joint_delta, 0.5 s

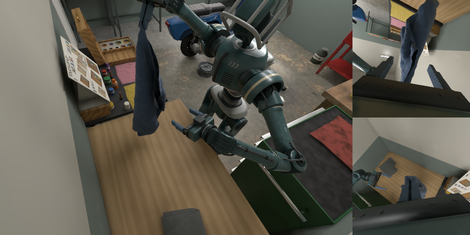R joints 128 18 -71 61 -76 90 11, 514 -29 1515, 49 46 -74, 70 -72 1, 4. L joints 37 72 -23 114 131 -55 -48, 438 199 1236, 28 -91 -31, 95 30 -1, 90. Torso joints 499. Base. Camera 673 569 1818, -29 -52 -80, -91 40 7

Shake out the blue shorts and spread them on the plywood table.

R500501500501500500501503 L499501500500500500500500 B500500500
